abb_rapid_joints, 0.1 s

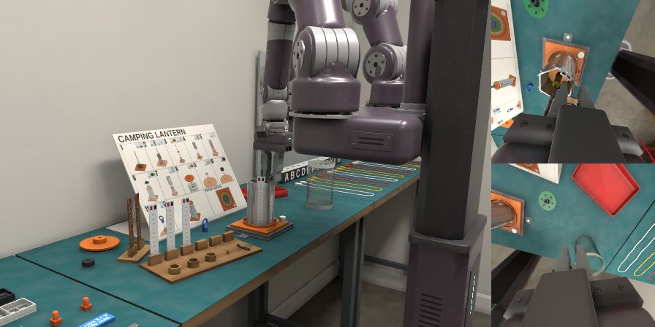R joints 18 22 30 104 0 25 -48, 389 -297 217, -1 1 -100, 50 -87 -1, 14. L joints -43 30 34 100 0 15 -45, 311 -47 155, 0 0 -100, -100 -2 0, 22. Torso joints 812. Base. Camera -304 978 407, 56 -81 -18, -82 -57 2
T_ROB_R: MoveAbsJ [18.2,21.6,30.2,104.0,0.3,24.9,-48.3], vmax, fine, tool0;
T_ROB_R: g_MoveTo 14.4;
T_ROB_L: MoveAbsJ [-43.2,29.9,34.4,100.3,-0.3,15.4,-45.2], vmax, fine, tool0;
T_ROB_L: g_MoveTo 22.4;
Set_torso [812.4];
Set_base [0.0,0.0,0.0];

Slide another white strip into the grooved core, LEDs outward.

T_ROB_R: MoveAbsJ [18.2,21.6,30.2,104.0,0.3,24.9,-48.2], vmax, fine, tool0;
T_ROB_L: MoveAbsJ [-43.1,27.7,33.9,101.7,-0.3,16.6,-45.3], vmax, fine, tool0;
Set_base [-0.1,-0.2,0.0];
